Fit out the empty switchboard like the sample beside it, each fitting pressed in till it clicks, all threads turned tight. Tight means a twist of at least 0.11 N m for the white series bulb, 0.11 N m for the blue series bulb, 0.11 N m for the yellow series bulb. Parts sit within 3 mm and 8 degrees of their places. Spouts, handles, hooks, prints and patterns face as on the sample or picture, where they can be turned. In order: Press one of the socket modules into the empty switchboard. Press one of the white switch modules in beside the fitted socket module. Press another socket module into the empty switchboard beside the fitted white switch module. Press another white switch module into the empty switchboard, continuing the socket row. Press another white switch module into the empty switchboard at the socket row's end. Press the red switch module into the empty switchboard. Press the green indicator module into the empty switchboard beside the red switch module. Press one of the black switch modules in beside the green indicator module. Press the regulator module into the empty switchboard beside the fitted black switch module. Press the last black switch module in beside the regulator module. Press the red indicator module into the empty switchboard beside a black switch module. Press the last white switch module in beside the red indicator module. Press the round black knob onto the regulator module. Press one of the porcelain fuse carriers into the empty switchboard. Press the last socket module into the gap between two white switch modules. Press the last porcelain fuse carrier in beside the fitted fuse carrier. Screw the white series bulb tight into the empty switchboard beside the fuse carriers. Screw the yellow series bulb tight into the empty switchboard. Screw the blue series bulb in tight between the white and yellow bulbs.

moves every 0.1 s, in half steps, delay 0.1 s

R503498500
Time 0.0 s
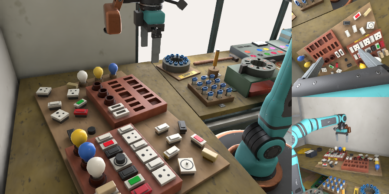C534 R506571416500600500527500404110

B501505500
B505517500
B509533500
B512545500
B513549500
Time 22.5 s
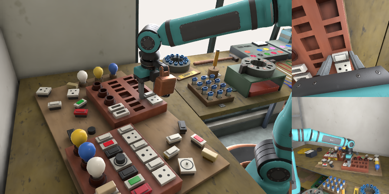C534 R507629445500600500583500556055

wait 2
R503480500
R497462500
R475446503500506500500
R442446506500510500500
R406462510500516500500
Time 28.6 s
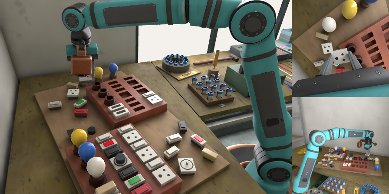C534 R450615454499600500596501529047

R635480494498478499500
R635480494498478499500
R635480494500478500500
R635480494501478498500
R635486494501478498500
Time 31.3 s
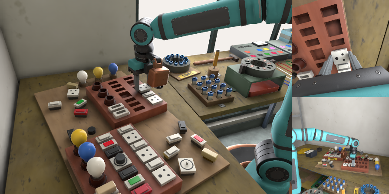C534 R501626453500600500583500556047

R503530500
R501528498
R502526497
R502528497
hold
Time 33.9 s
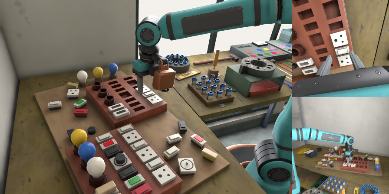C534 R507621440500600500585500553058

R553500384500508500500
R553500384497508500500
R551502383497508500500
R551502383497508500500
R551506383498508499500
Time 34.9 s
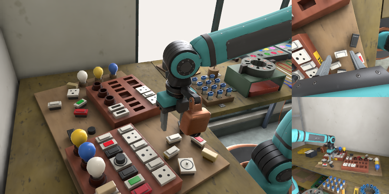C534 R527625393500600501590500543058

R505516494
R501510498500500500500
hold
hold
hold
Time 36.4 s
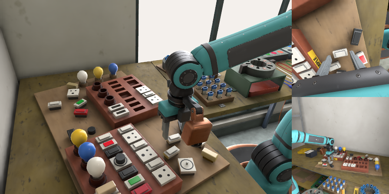C534 R528631391500600500590500543058

R502522501
R502514501
hold
hold
hold
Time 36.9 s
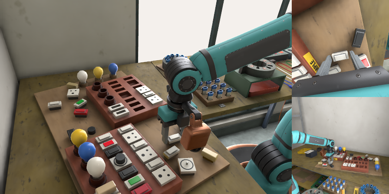C534 R528635391500600500590500543058

R502498501500500500478
hold
hold
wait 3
R501480498
R500462503
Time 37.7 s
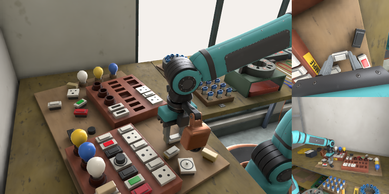C534 R528635391500600500590500543047

R493444522500498500500
R481440546500496500500
R467446578500494500500
R454458601500494500500
R447468619502494501500
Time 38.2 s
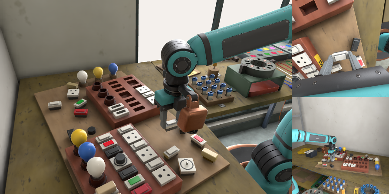C534 R524624400500600499589500545047

R445472625502494501500
R446476628502494501500
R447476626503494500500
R444476626503492500500
R445476625503492500500
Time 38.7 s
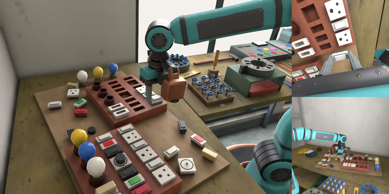C534 R512618426500600499587500549047

R444476626502492501500
R445478625502494501500
R445490625502494501500
R449506617503494500500
R462528587
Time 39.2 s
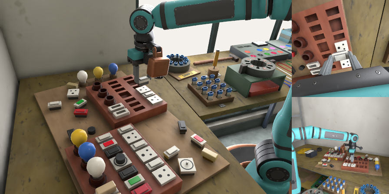C534 R500615453500600499584501554047

R478542554502496501500
R493542522502498501500
R498532506
R500520500
R501510498
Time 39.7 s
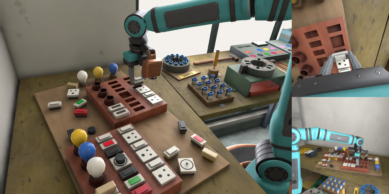C534 R496623462500600500583500556047

hold
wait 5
R502498497
hold
hold
hold
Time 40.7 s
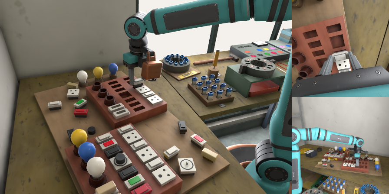C534 R496624462500600500583500556047

R501500498
R502504497500502500500
R502508497
R502510497
hold
hold
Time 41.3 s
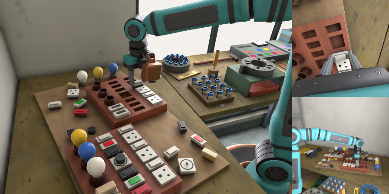C534 R496626462500600500584500555047

hold
R501510498
R503524500
R503532500
R501534498
R501532498
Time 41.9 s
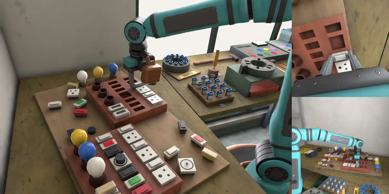C534 R496627462500600500584500555047

R501528498
R501526498
hold
hold
R501512498
R501498498
R501496498
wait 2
R503496500500500500510
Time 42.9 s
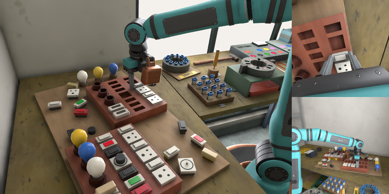C534 R496629462500600500584500555047

R501496498500500500508
hold
hold
R504496498
hold
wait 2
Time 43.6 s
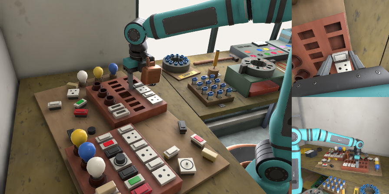C534 R496628462500600500584500555055

R501480498
R497462498
R475450490500502500500
R446450478500506500500
R412466466500510500500
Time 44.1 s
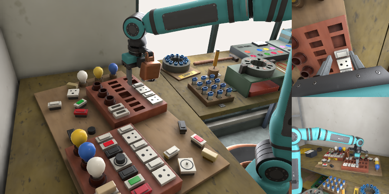C534 R494623461500600500584500554055

R388480458500512500503
R375494452500512500500
R370498452500512500500
R369498450499512502500
R369498450500514503500
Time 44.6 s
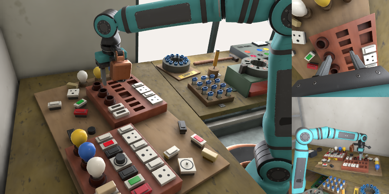C534 R468620452501600500588499547058

R369500450500514503500
R371500450502514501500
R371500450500514500500
R371500450499512502500
R370504452499512502500
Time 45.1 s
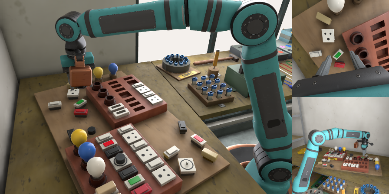C534 R440620441501600500593499537058

R376512454500512503500
R404526463500510503500
R437536473499506502500
R470534487499504502500
R488526496
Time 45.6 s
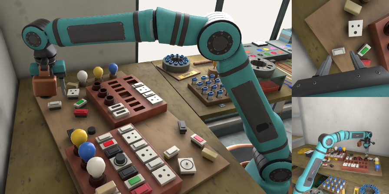C534 R418626433500600500595500530058

R498516499
R501508498
hold
hold
R503498500
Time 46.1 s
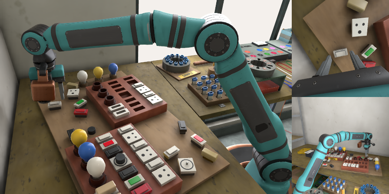C534 R417628432500600500595500530058

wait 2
R504506498
R502514497
R502524497
R501528498
R503524500
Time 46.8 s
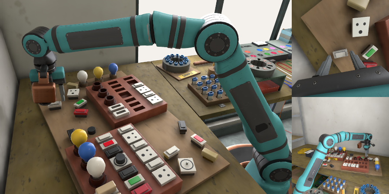C534 R417631432500600500595500530058

R503514500
hold
hold
hold
R501498498500500500478
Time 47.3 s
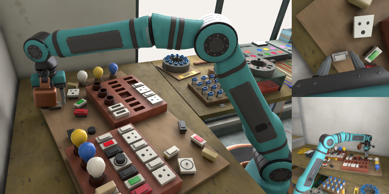C534 R417635432500600500595500530058

hold
hold
hold
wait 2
R503480500
R503460500
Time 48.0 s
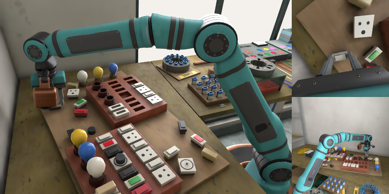C534 R417635432500600500595500530047

R510432503
R521418512500498500500
R551422532500494500500
R580436553500490500500
R604454569502488501500
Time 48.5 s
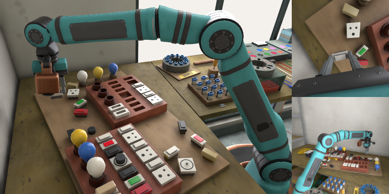C534 R424620437500600499595500533047

R613466573503486500500
R614474575501486498500
R614476575501486498500
R616476576500486500500
R616474576500488500500
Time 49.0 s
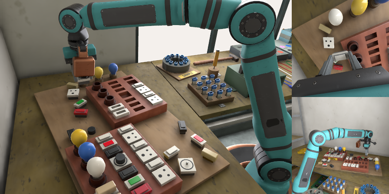C534 R445615452500600500591500541047

R617474574500488500500
R614474575501486498500
R616476576501486498500
R614482575501486498500
R605508570501488498500
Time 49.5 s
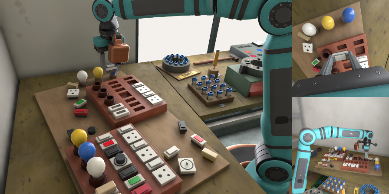C534 R470610469500600500586501551047

R591536559501490498500
R559558539501494498500
R529562518
R510548503
R503532500
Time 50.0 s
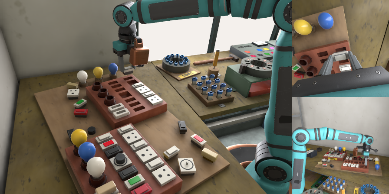C534 R484619479500600500583500555047

R503518500
R503508500
hold
hold
R501498498
hold
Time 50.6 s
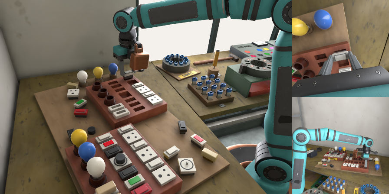C534 R484623479500600500583500555047

hold
R503500500500498500500
R503504500
R503510500
R503510500
R503506500
hold
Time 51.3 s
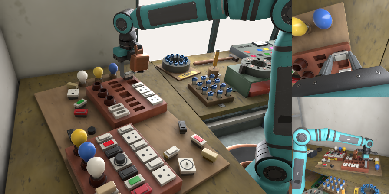C534 R484625479500600500583500556047

hold
R501512498
R501524498
R501532498
R501532498
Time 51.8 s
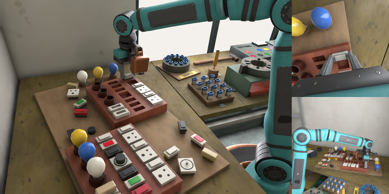C534 R484627479500600500583500556047

R503532500
R501530498
R501526498
hold
hold
R503512500
R503498500
R503496500
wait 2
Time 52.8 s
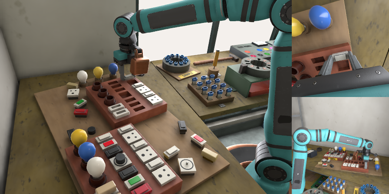C534 R484628479500600500583500556047

R501496498500500500510
R501496498500500500508
hold
hold
hold
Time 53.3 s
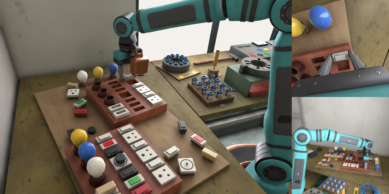C534 R484628479500600500583500556055

hold
R503478500
R501462496
R487450475502506501500
R468452450502514501500
R448464421500522500500
R434480403500528500503
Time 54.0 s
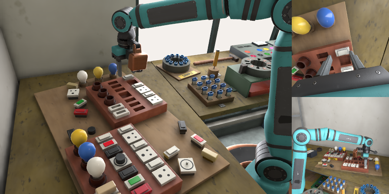C534 R482622476500600500584500554055

R427492392500532500500
R427498389499532502500
R425498388499532502500
R425498388499532502500
R425498388499532502500
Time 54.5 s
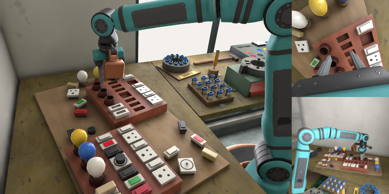C534 R467620454500600500594500533058

R425500388499532502500
R427506389499532502500
R430514394499530502500
R446526417499524502500
R463536443499516502500
